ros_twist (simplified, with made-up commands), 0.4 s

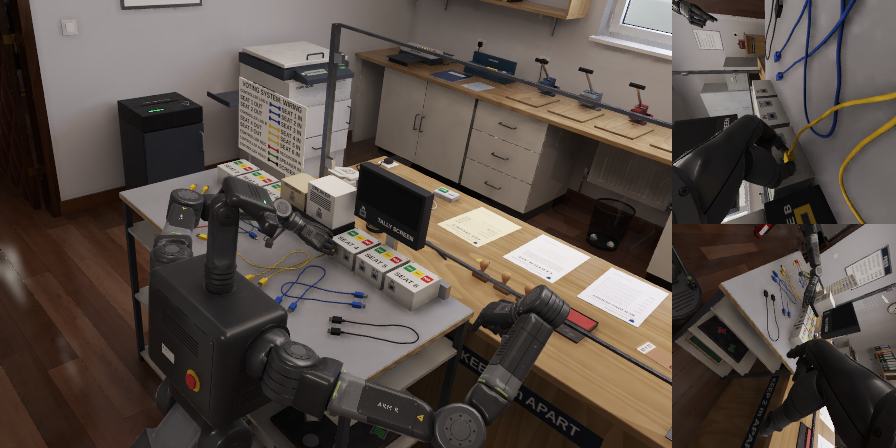R 506 -396 1073, 34 0 -94, 0 100 0, 72, tips 15 -12 123, 15 106 124, 6 44 74, -10 40 66, -22 39 59. L 646 302 908, 75 -3 -66, 3 100 -1, 3, tips 16 -35 124, 16 -60 125, 7 -45 63, -10 -42 56, -22 -42 51. Base. Camera -538 -845 1941, 63 60 -49, 72 -69 9

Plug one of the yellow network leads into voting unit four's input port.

right_twist: {linear: {x: -0.002, y: -0.001, z: 0.001}, angular: {x: 0.00, y: 0.00, z: 0.00}}
right_gripper: {position: 0.072}
right_thumb: {thumb_x: 0.000, thumb_y: 0.000, thumb_z: 0.000}
right_index: {index_x: 0.000, index_y: 0.000, index_z: 0.000}
right_middle: {middle_x: 0.000, middle_y: 0.000, middle_z: 0.000}
right_ring: {ring_x: 0.000, ring_y: 0.000, ring_z: 0.000}
right_little: {little_x: 0.000, little_y: 0.000, little_z: 0.000}
left_twist: {linear: {x: 0.023, y: 0.011, z: -0.002}, angular: {x: 0.00, y: 0.00, z: 0.00}}
left_gripper: {position: 0.000}
left_thumb: {thumb_x: 0.005, thumb_y: -0.034, thumb_z: -0.020}
left_index: {index_x: 0.008, index_y: 0.033, index_z: -0.022}
left_middle: {middle_x: 0.000, middle_y: 0.000, middle_z: 0.000}
left_ring: {ring_x: 0.000, ring_y: 0.000, ring_z: 0.000}
left_little: {little_x: 0.000, little_y: 0.000, little_z: 0.000}
cmd_vel: {linear: {x: 0.000, y: 0.000}, angular: {z: 0.000}}
